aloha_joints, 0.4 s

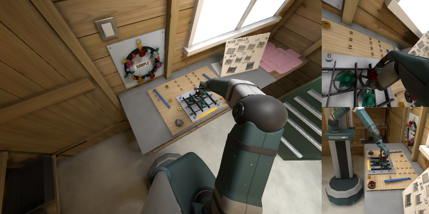R joints -52 47 88 14 0, 446 514 899, -6 -9 -99, 61 78 -11, 23, tips 15 20 124, 15 72 125, 6 45 63. Torso joints 654. Base. Head 63 63. Camera -31 229 1585, 21 41 -89, 89 -45 0
[-0.903, 0.820, 1.532, 0.252, -0.004, 0.24, 0.015, 0.020, 0.124, 0.015, 0.072, 0.125, 0.006, 0.045, 0.063, 0.654, 0.000, 0.000, 0.000, 1.099, 1.098]

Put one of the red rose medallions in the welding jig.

[-0.904, 0.836, 1.525, 0.237, -0.019, 0.08, 0.016, 0.034, 0.121, 0.017, 0.058, 0.122, 0.006, 0.045, 0.063, 0.654, 0.000, 0.000, 0.000, 1.098, 1.098]
